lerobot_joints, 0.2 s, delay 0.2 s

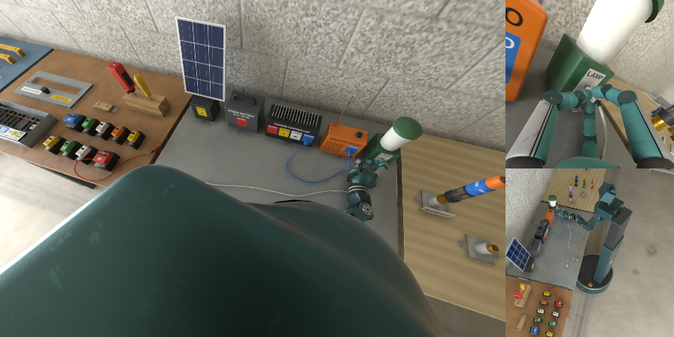R joints 22 18 56 96 -52 -20, 673 -112 50, 99 -17 -2, -16 -98 10, 2, tips 0 -4 147, 10 6 151, -10 6 150. Torso joints 646. Base. Head 41 64. Camera 73 40 720, 33 29 -90, 66 -75 0
{"j1.pos": 21.9, "j2.pos": 18.4, "j3.pos": 55.7, "j4.pos": 96.1, "j5.pos": -52.4, "j6.pos": -20.0, "grip.pos": 1, "thumb_x.pos": 0.0, "thumb_y.pos": -4.4, "thumb_z.pos": 147.1, "index_x.pos": 9.7, "index_y.pos": 5.6, "index_z.pos": 150.5, "middle_x.pos": -10.1, "middle_y.pos": 5.8, "middle_z.pos": 150.4, "t1.pos": 646.2, "forward.pos": 0.0, "left.pos": 0.0, "turn_left.pos": 0.0, "pan.pos": 41.4, "tilt.pos": 64.2}

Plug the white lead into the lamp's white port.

{"j1.pos": 21.3, "j2.pos": 20.2, "j3.pos": 53.2, "j4.pos": 96.6, "j5.pos": -52.5, "j6.pos": -18.8, "grip.pos": 19, "thumb_x.pos": 0.0, "thumb_y.pos": 14.5, "thumb_z.pos": 133.9, "index_x.pos": -23.0, "index_y.pos": -13.2, "index_z.pos": 121.6, "middle_x.pos": 22.3, "middle_y.pos": -13.1, "middle_z.pos": 122.2, "t1.pos": 646.1, "forward.pos": 0.0, "left.pos": 0.0, "turn_left.pos": 0.0, "pan.pos": 41.4, "tilt.pos": 64.2}
